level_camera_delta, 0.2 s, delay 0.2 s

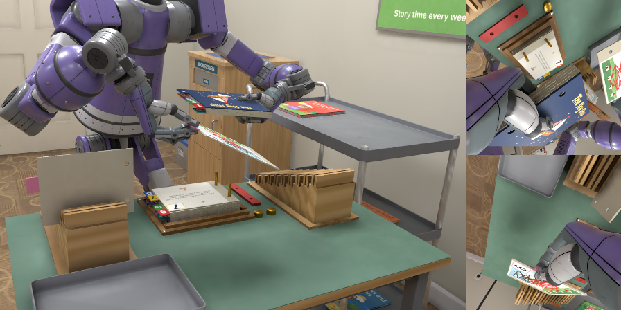R -73 252 940, 94 24 23, -23 97 -6, 0, tips 15 40 125, 19 52 126, 4 54 124, -12 46 120. L 32 269 1264, -81 -28 -51, 24 -96 15, 12, tips 16 -35 124, 19 -63 125, 4 -61 124, -12 -59 122. Base. Camera 538, 1 31 95, 100 -4 0

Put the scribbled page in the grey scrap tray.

R499500500500500500500t504522491i500487495m501494497r500500500 L499499500500500500488t499473488i500516494m500507498r500505498 B498482507
